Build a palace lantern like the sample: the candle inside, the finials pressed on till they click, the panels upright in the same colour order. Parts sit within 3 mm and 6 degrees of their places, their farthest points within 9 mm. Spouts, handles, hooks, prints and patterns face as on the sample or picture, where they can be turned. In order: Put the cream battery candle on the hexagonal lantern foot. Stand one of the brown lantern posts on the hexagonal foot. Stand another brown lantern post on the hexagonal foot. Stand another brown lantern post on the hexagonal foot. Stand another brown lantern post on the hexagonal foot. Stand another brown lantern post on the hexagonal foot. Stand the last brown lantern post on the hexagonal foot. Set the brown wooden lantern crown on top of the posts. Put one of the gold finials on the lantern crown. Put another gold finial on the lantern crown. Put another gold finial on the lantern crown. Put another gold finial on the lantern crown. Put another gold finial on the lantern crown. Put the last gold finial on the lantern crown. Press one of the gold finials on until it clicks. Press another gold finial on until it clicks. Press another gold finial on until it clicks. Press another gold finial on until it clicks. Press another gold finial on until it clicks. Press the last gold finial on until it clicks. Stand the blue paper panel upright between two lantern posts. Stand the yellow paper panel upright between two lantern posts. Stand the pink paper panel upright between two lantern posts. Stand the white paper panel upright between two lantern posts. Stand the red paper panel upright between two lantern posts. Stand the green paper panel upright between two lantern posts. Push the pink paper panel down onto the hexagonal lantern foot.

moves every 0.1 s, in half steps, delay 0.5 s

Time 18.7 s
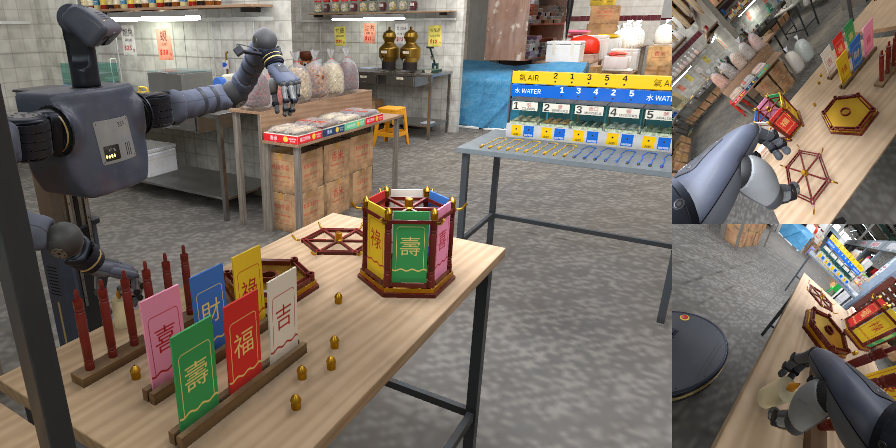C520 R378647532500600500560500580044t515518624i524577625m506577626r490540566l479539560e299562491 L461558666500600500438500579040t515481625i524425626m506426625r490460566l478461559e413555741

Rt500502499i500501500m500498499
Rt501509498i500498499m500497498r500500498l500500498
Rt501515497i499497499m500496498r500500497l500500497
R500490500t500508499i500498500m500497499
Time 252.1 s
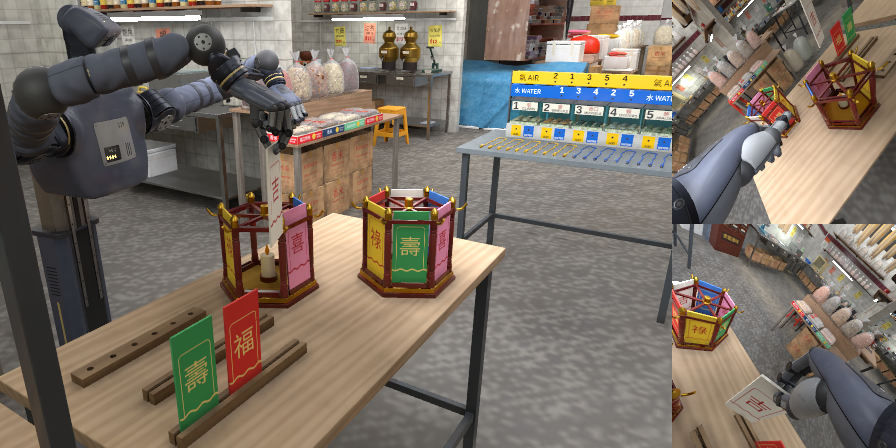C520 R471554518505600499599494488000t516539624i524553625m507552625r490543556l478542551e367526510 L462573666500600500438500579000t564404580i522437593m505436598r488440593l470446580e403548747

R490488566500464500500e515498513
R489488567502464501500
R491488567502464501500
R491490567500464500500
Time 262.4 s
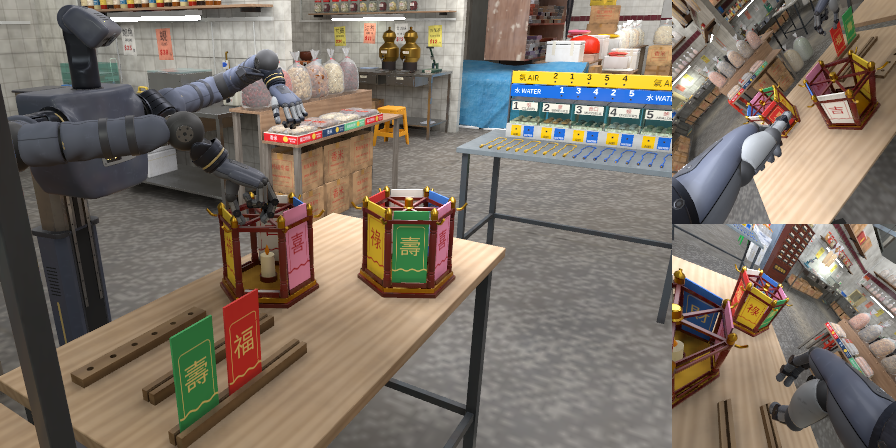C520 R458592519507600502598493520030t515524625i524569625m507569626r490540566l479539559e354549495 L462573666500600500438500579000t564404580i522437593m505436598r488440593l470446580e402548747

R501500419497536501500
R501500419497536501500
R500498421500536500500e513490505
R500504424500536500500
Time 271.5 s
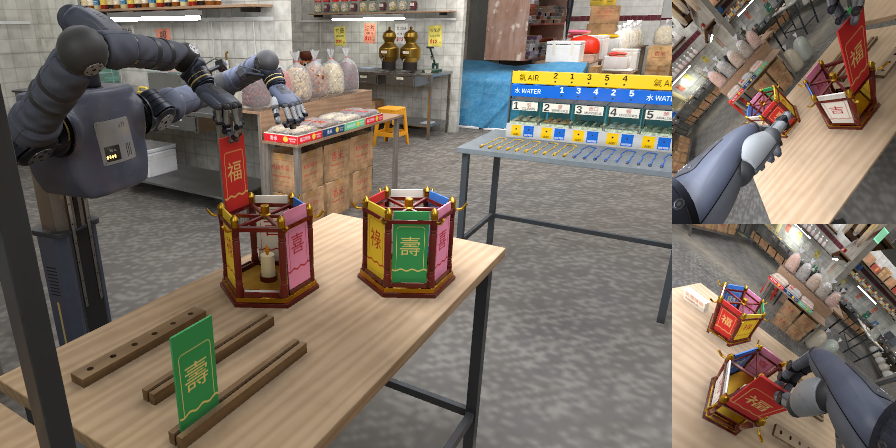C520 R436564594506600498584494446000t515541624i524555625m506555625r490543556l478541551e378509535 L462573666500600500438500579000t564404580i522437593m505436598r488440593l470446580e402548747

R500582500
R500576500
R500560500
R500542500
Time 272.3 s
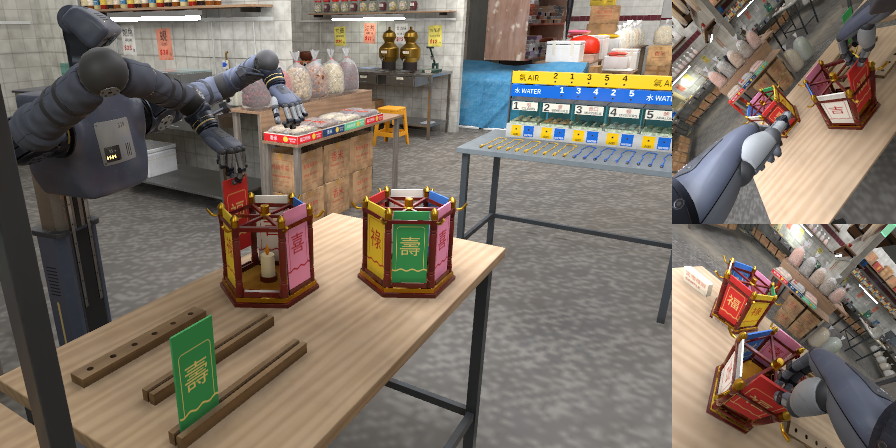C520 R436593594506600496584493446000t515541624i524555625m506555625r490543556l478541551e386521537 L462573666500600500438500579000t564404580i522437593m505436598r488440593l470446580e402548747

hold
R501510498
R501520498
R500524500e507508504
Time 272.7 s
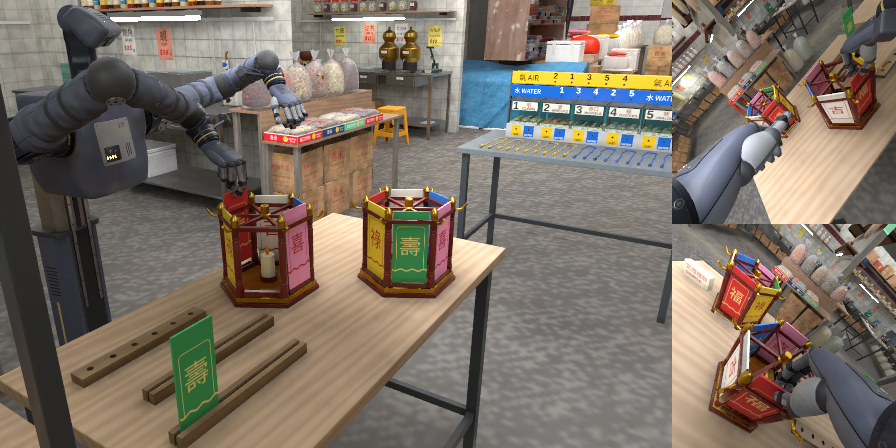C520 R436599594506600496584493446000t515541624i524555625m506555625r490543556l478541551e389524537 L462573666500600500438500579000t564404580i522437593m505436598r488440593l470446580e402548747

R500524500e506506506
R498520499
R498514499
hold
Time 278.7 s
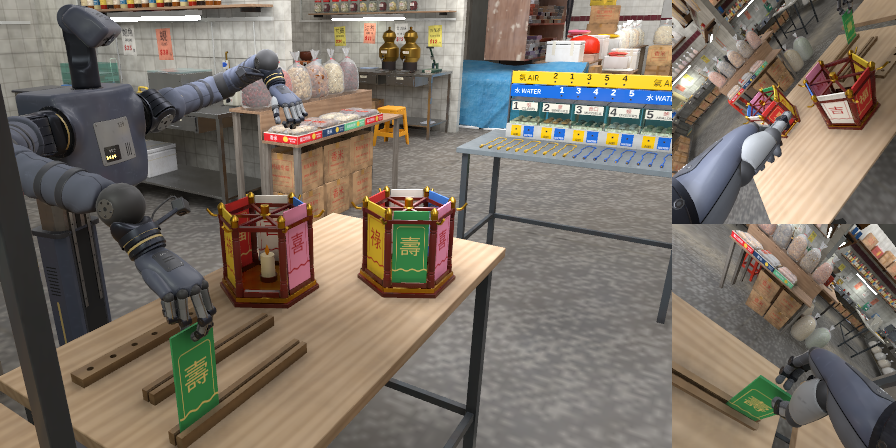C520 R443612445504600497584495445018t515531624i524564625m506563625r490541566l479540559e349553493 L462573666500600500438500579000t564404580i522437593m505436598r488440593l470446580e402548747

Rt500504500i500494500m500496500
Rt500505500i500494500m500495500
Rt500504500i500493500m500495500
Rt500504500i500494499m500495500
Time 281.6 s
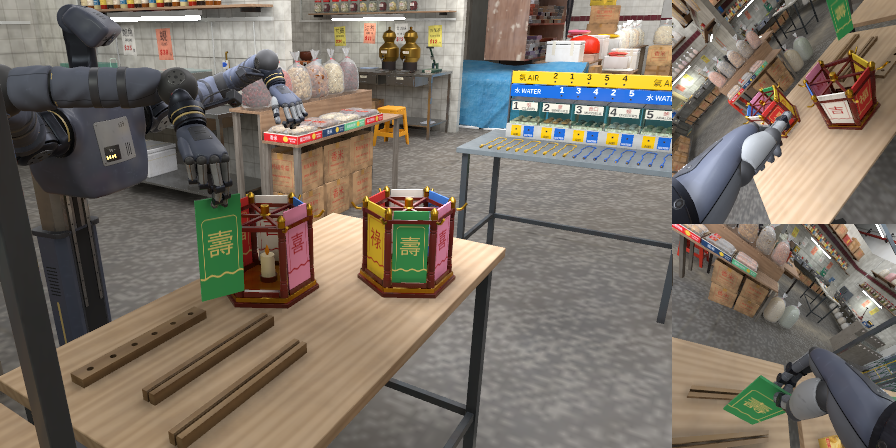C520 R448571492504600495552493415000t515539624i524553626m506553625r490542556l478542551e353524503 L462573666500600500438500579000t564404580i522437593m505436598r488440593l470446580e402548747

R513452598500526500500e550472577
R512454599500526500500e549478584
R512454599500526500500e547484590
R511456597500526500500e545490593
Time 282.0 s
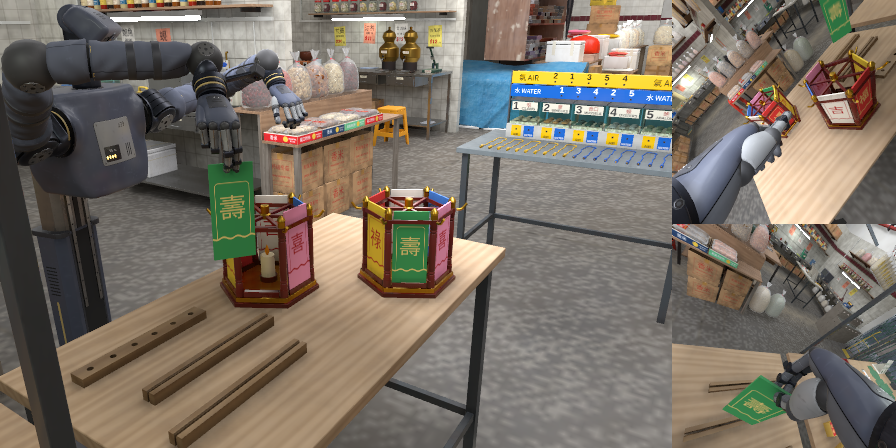C520 R451560514502600494534493406000t515539624i524553626m506553625r490542556l478542551e364514515 L462573666500600500438500579000t564404580i522437593m505436598r488440593l470446580e402548747

R509478588500524500500e541500584
R510504575500520500500
R505526542500512500500
R502536513
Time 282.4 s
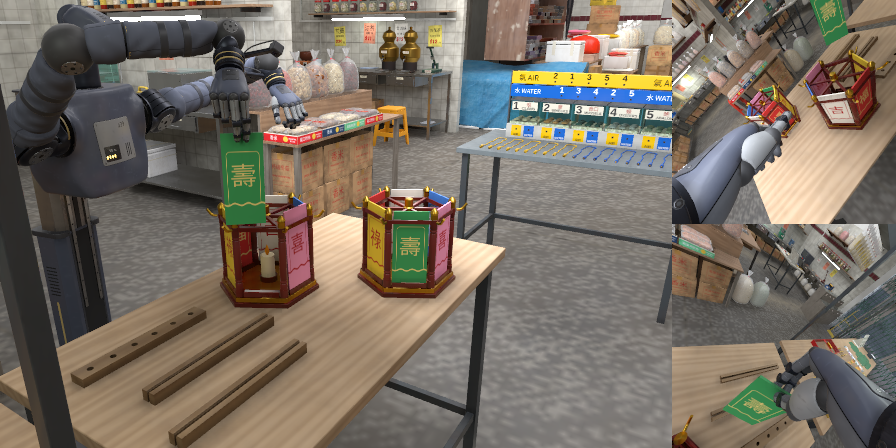C520 R453550536501600494514494401000t515539624i524553626m506553625r490542556l478542551e375508533 L462573666500600500438500579000t564404580i522437593m505436598r488440593l470446580e402548747

R499530497
R498518496
hold
hold
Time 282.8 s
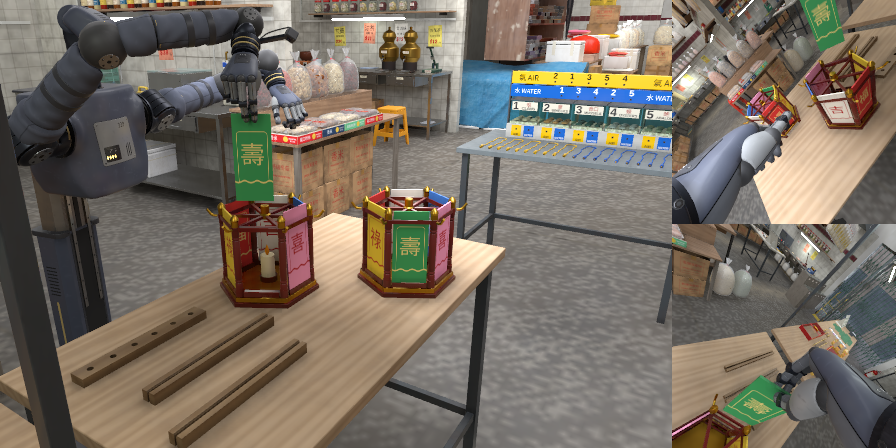C520 R455545556500600493496493400000t515539624i524553626m506553625r490542556l478542551e383508551 L462573666500600500438500579000t564404580i522437593m505436598r488440593l470446580e402548747

hold
hold
hold
hold
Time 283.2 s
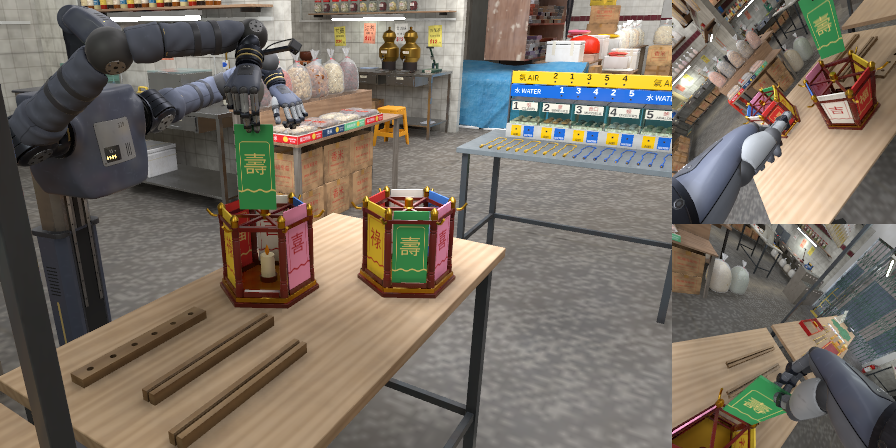C520 R455551557500600494494494400000t515539624i524553626m506553625r490542556l478542551e385510550 L462573666500600500438500579000t564404580i522437593m505436598r488440593l470446580e402548747

hold
R500500500
hold
hold
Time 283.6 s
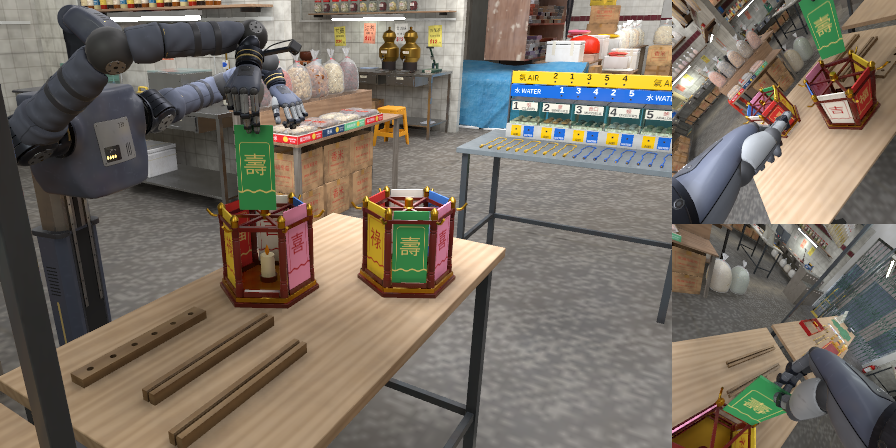C520 R455551558500600494495493400000t515539624i524553626m506553625r490542556l478542551e385510550 L462573666500600500438500579000t564404580i522437593m505436598r488440593l470446580e402548747

R498502496497502501500
R495504497494502499500
R494506499493502496500
R496506500495502497500
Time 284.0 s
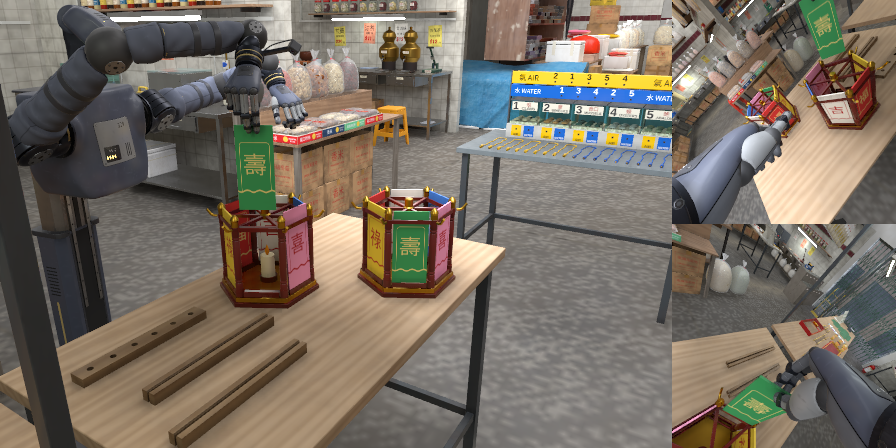C520 R455551558500600494495494400000t515539624i524553626m506553625r490542556l478542551e385510550 L462573666500600500438500579000t564404580i522437593m505436598r488440593l470446580e402548747

R496516500
R498530499497500501500
R501534498
R500532500e502504497
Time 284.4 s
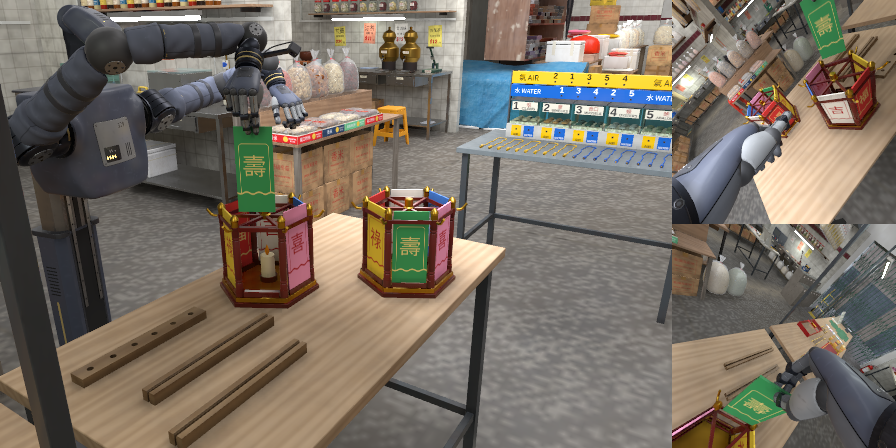C520 R455552557500600491494491401000t515539624i524553626m506553625r490542556l478542551e385510550 L462573666500600500438500579000t564404580i522437593m505436598r488440593l470446580e402548747

R500526500
R497522501
R497518501
R500512500
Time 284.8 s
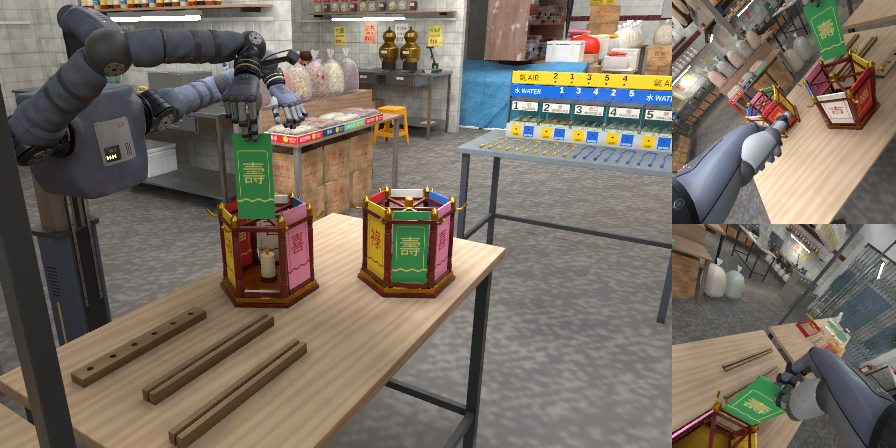C520 R454556557501599488493488401000t515539624i524553626m506553625r490542556l478542551e385511549 L462573666500600500438500579000t564404580i522437593m505436598r488440593l470446580e402548747

R500506500
R500502500
hold
hold
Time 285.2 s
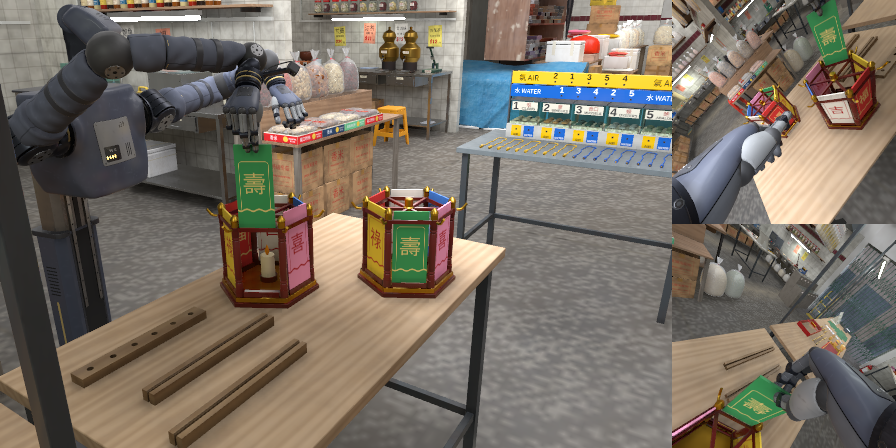C520 R454562557501599488493488401000t515539624i524553626m506553625r490542556l478542551e386512548 L462573666500600500438500579000t564404580i522437593m505436598r488440593l470446580e402548747

hold
hold
hold
R501500503
hold
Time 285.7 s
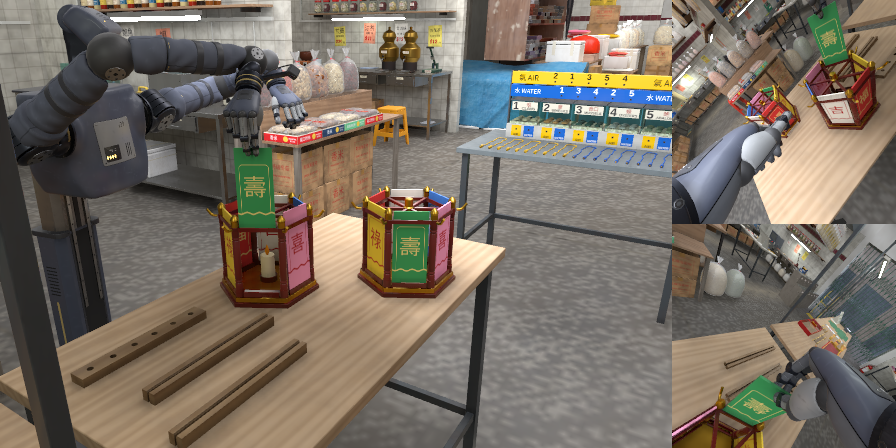C520 R454564557501599488493488401000t515539624i524553626m506553625r490542556l478542551e386513548 L462573666500600500438500579000t564404580i522437593m505436598r488440593l470446580e402548747

R500498500
hold
R498502499
R500516500
R503534499
R503554499499500502500
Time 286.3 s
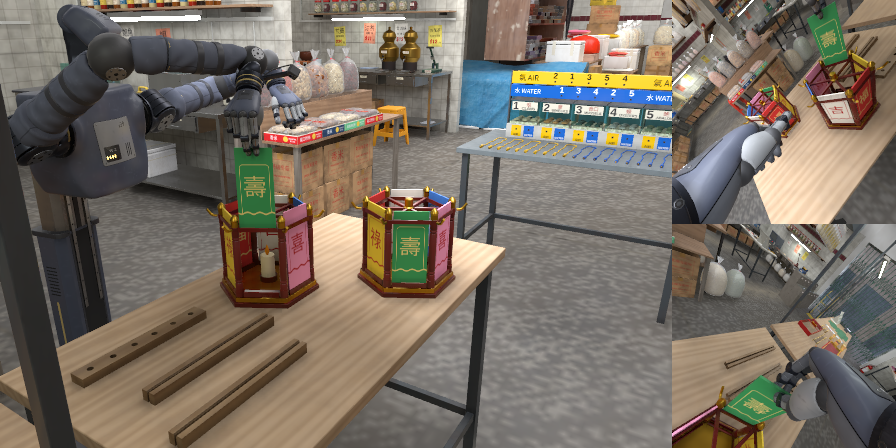C520 R455564557501599488493488401000t515539624i524553626m506553625r490542556l478542551e386513548 L462573666500600500438500579000t564404580i522437593m505436598r488440593l470446580e402548747

R501570498
R500578500e514528492
R498580499e515528495
R497580501e516534496
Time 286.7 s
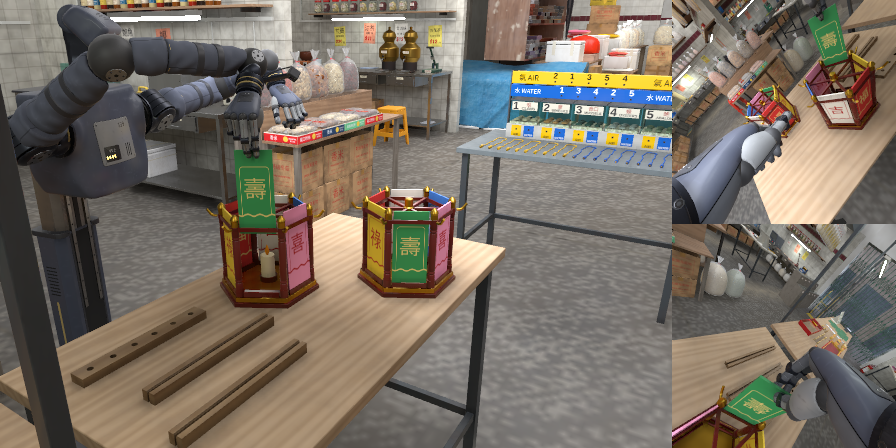C520 R455566557501599488493488401000t515539624i524553626m506553625r490542556l478542551e387514548 L462573666500600500438500579000t564404580i522437593m505436598r488440593l470446580e402548747

R500576500e516536496
R500560500e513528498
R500542500
R498526499
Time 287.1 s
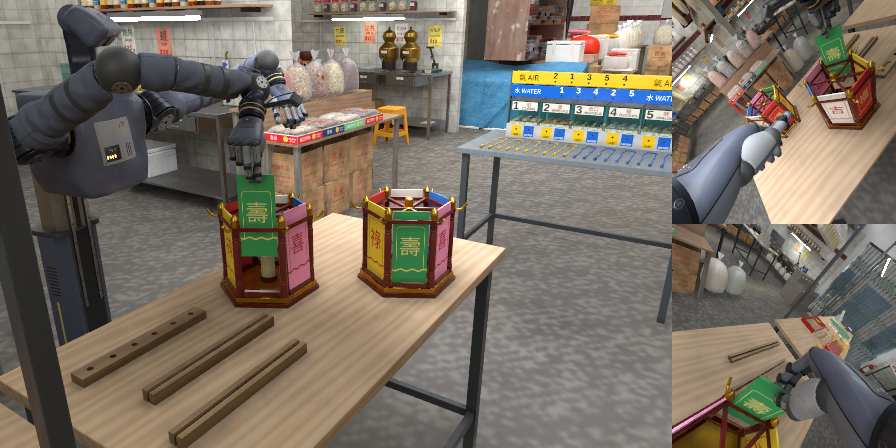C520 R455582557500599488493488401000t515539624i524553626m506553625r490542556l478542551e390519546 L462573666500600500438500579000t564404580i522437593m505436598r488440593l470446580e402548747

R500514500
hold
hold
hold
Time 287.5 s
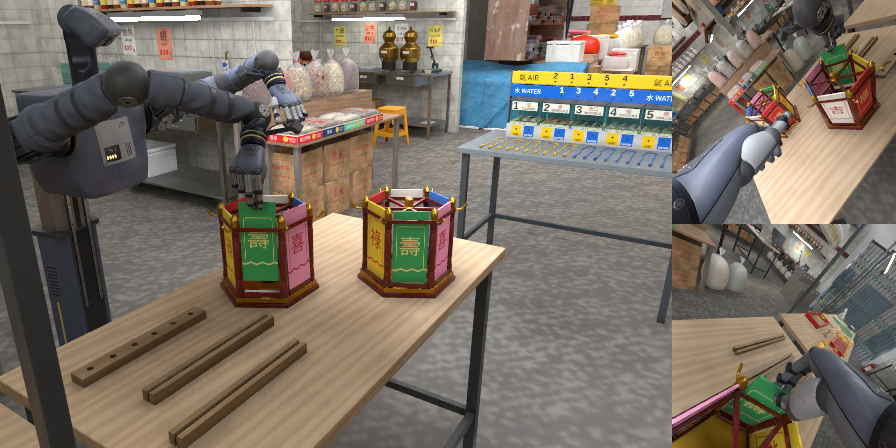C520 R455595557500599488493488401000t515539624i524553626m506553625r490542556l478542551e393526545 L462573666500600500438500579000t564404580i522437593m505436598r488440593l470446580e402548747

R498510499
R498520499t503516494i497491496r500501500
R498524499
R500524500
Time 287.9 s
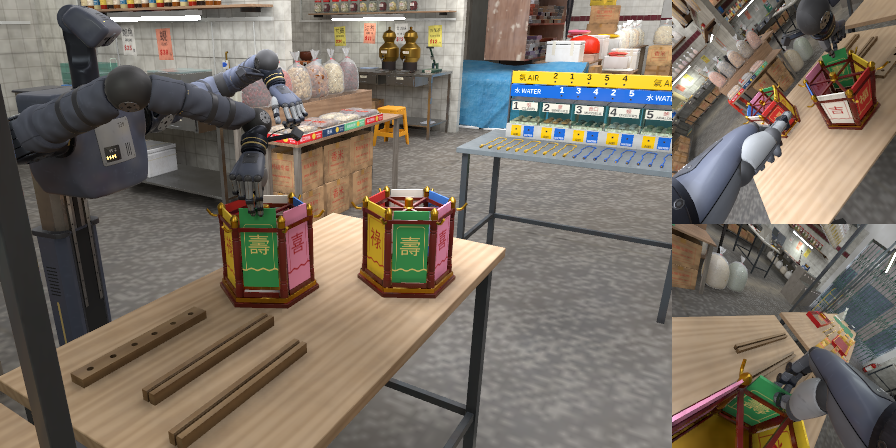C520 R455599557500599488493488401000t515539624i524553626m506553625r490542556l478542551e394529545 L462573666500600500438500579000t564404580i522437593m505436598r488440593l470446580e402548747

R500520500
R500512500
R500506500
R498502499
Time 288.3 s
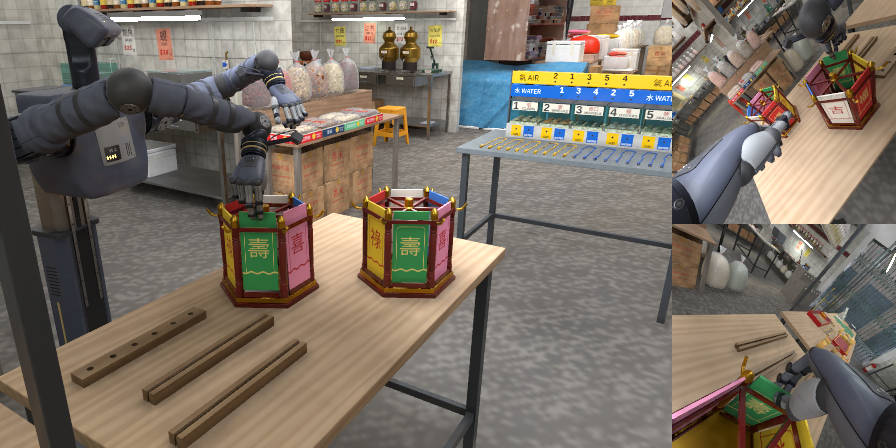C520 R455602557500599488493488401000t515539624i524553625m506553625r490543556l478542551e395530545 L462573666500600500438500579000t564404580i522437593m505436598r488440593l470446580e402548747

hold
hold
Rt502512496i499493498m500495498
R500498500t501504499i500498499m500498499
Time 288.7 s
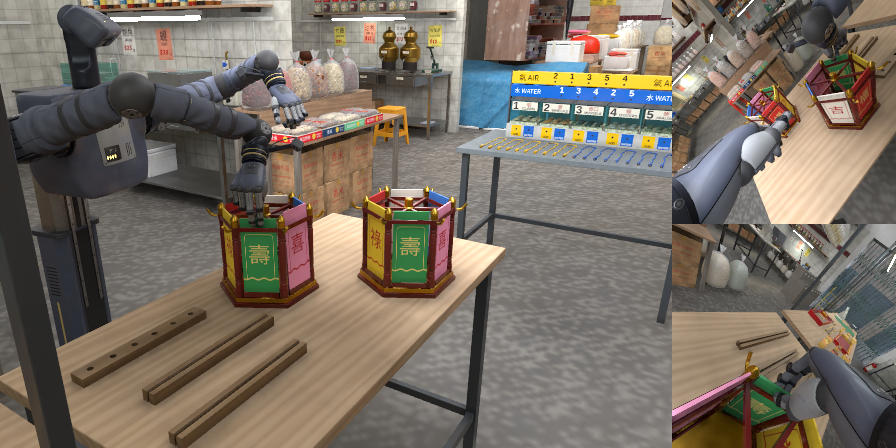C520 R455606557500599488493488401000t515539624i523553625m506553625r490543556l478542551e395532545 L462573666500600500438500579000t564404580i522437593m505436598r488440593l470446580e402548747

Rt500499500i500501500m500501500
Rt500498500i499502500m500502500
Rt500497500i500503500m500503500
R500496500t500496500i500504500m500504500
R500482500t500488500i500513500m500513500r500498503l500499504
R498462499t500480500i500521500m500520500r500497504l500499503
R497440498t500475500i500526500m500526500r500498506l501498506e485464498
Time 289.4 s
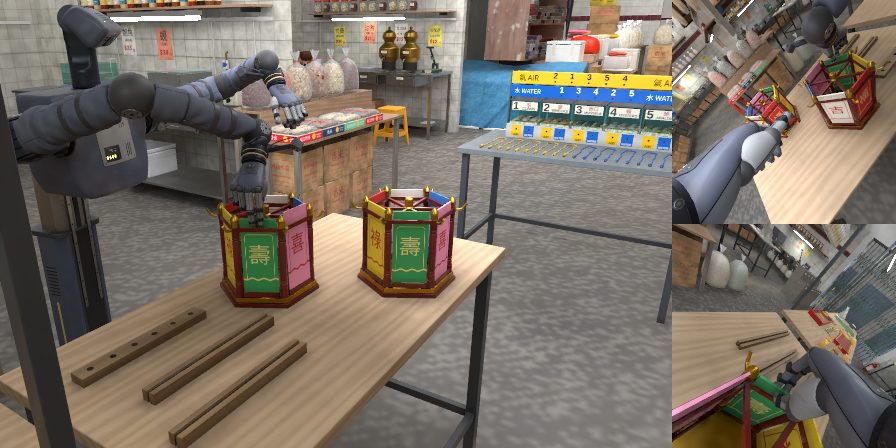C520 R455606557500599488493488401002t515537624i524554626m506554625r490543556l478542551e395532545 L462573666500600500438500579000t564404580i522437593m505436598r488440593l470446580e402548747

R491424499t500478500i500523500m500522500l500500503e478454499
R472420500l500500503e469448489
R451426497m500506500r500500502l500500502
R431444495r500500502
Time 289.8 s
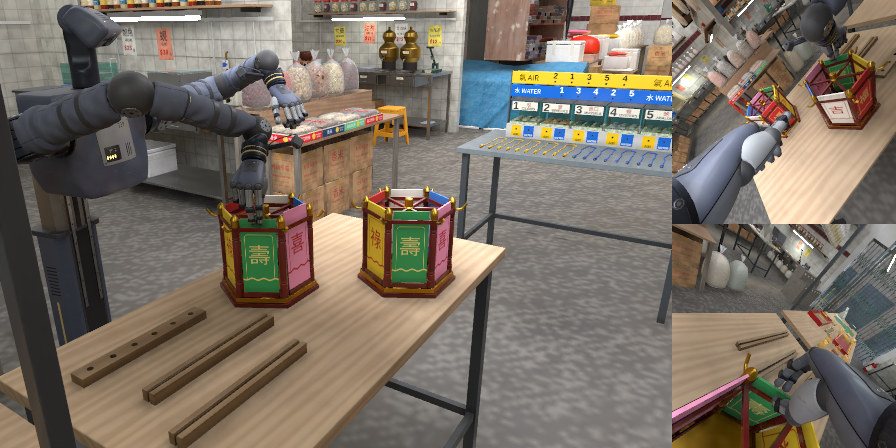C520 R455603557500599488493488401018t515530624i523563626m506563625r490542558l478541553e395532545 L462573666500600500438500579000t564404580i522437593m505436598r488440593l470446580e402548747

R421462493r500500502
R431476495r500500502l501500501
R451486497502502501500
R470494499
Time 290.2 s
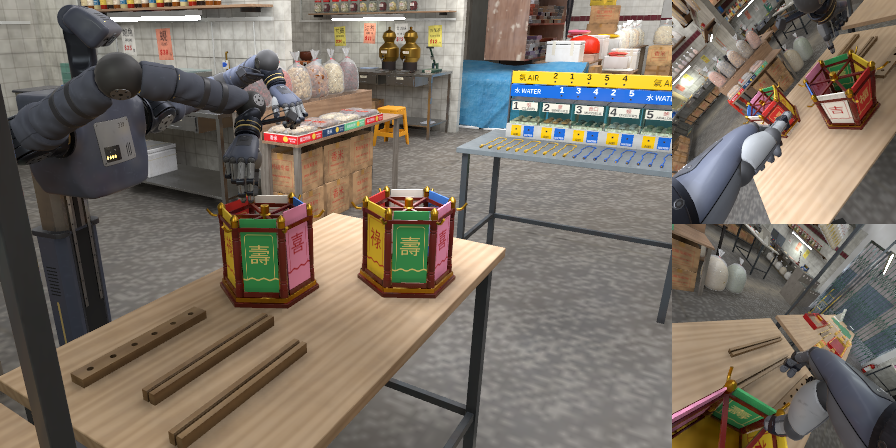C520 R452589557501599488493488401066t515506624i523588626m507587625r490540563l478540557e390522544 L462574666500600500438500579000t564404580i522437593m505436598r488440593l470446580e402548747

R485496498l500499501e489488496
hold
R497500501
hold
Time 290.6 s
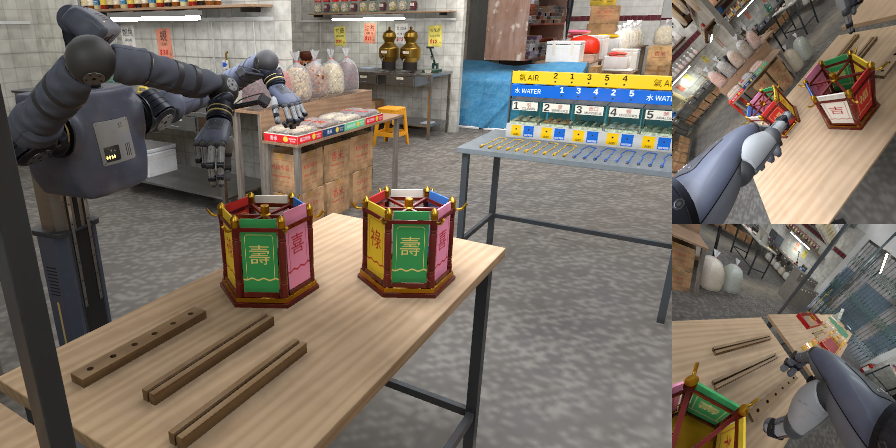C520 R437580556501599488493488401070t515504624i523589626m507589625r490540565l478540558e381514535 L462573666500600500438500579000t564404580i522437593m505436598r488440593l470446580e402548747

hold
R510500503500494500500t500505500i500498500m500496500
R520500505500486500500t500513500i500490500m500488500
R530502508502478501500m500488500
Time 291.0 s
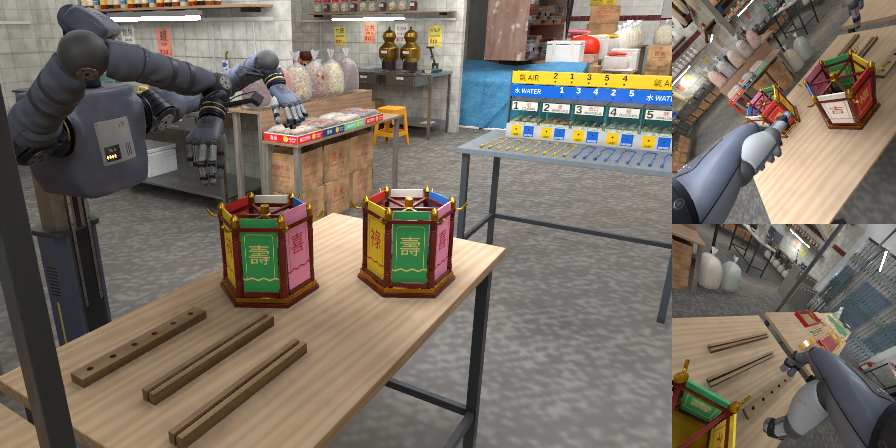C520 R432579555501599488492488401070t515504624i523589626m507589625r490540566l478539560e378511534 L462573666500600500438500579000t564404580i522437593m505436598r488440593l470446580e402548747

R538504510502472501500t500512500i500490500m500488500
R544504512502468501500t500510500i500488500
R549504512502466501500i500493500m500495500
R550504513500466500500t500502500i500494500m500495500
R550504513500464500500m500499500
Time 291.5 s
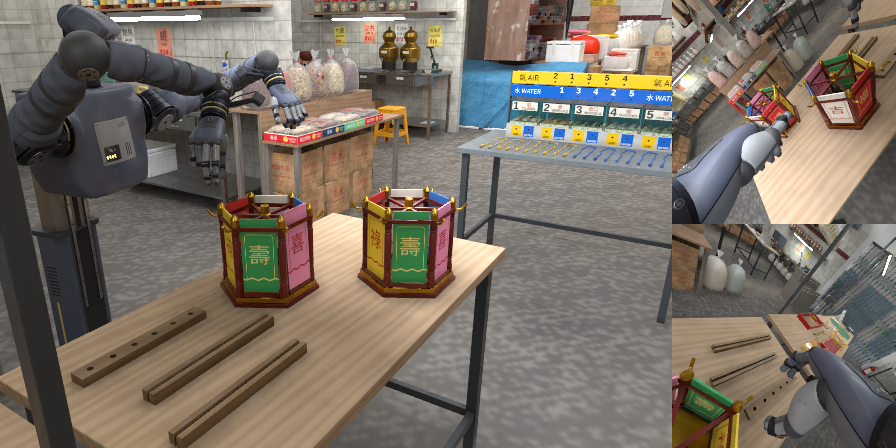C520 R434579556501599488497488401062t515509624i523586626m507585625r490540566l478539560e379512534 L462573666500600500438500579000t564404580i522437593m505436598r488440593l470446580e402548747

R550506513503464499500t500503499i500495499m500498499l501500499
R550504513503464499500t500502500i500498500m500499500l501500500
R550504513502466501500t500504499i500497499m500497499e507508504
R549504515502466501500t501510498i500495499m500494499r500500497l500501498
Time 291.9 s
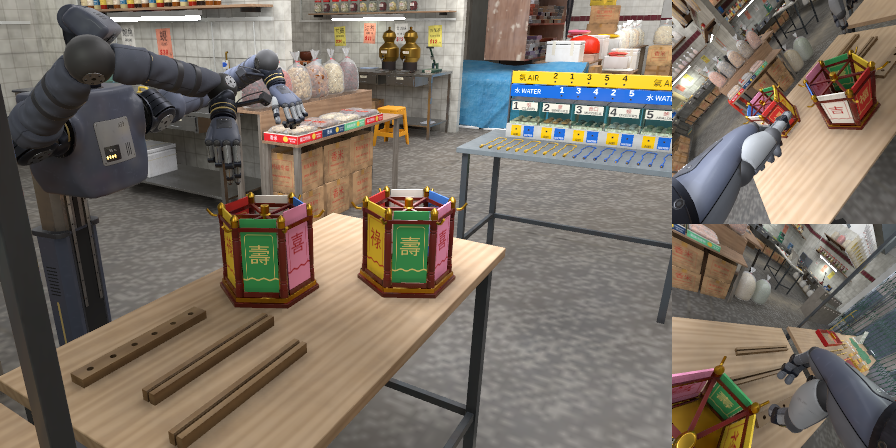C520 R444580559502599490521490403035t515522624i523572626m507573625r490540566l478539560e381514535 L462573666500600500438500579000t564404580i522437593m505436598r488440593l470446580e402548747

R549504515503464499500t500500501i500501500m500500501r500500501l500501500
R550504513503464499500m500502501r500500501l500500501
R550506510502466501500l500500501
R547510511502466501500
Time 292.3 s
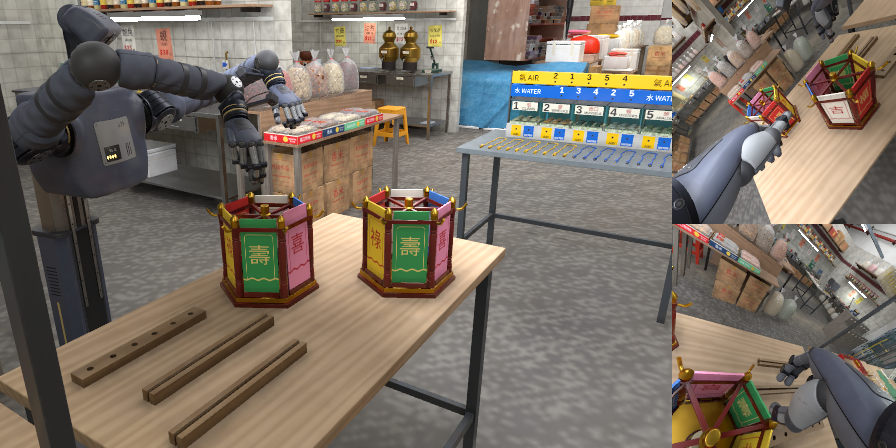C520 R455581562504600492546491412030t515524624i523568625m506570625r490540566l479539559e383517535 L462573666500600500438500579000t564404580i522437593m505436598r488440593l470446580e402548747

R540532511503472499500t500499500
R530552508501478498500e514530499
R516552505501488498500
R504540500
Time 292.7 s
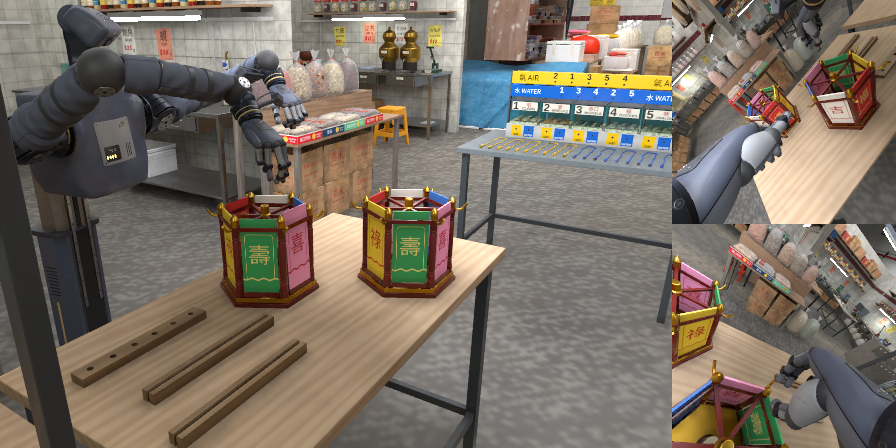C520 R467582565504600494568493427026t515527624i523568625m507568625r490540566l479539559e385520535 L462573666500600500438500579000t564404580i522437593m505436598r488440593l470446580e402548747

R500526500500500500500
R497516501
hold
R500502500
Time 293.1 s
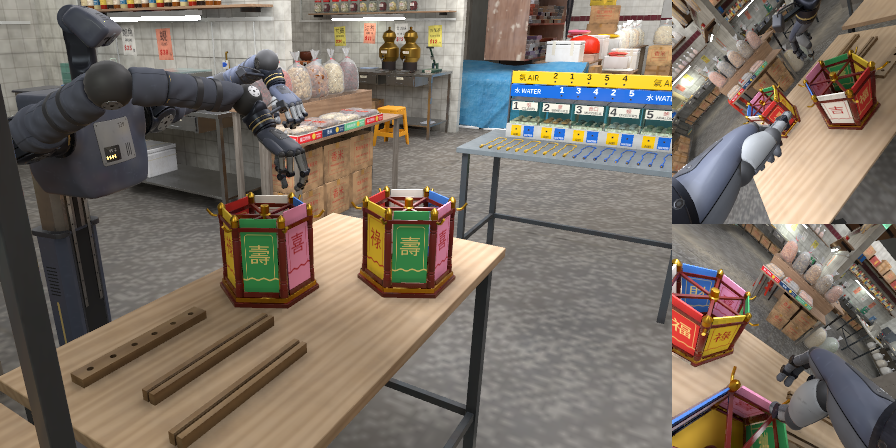C520 R475587567505600496581494442029t515525625i523569625m507570625r490540566l478539559e389526535 L462573666500600500438500579000t564404580i522437593m505436598r488440593l470446580e402548747

hold
hold
R499512502t500506500i500496500m500496500
R498526503i500495500m500495500
